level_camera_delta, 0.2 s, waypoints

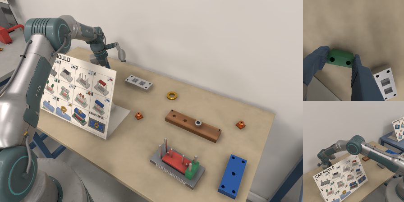R -276 720 966, 10 99 2, 97 -10 24, 58. Base. Camera 758, -4 69 72, 100 6 0

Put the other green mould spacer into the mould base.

R517484489500497500490 B500500500
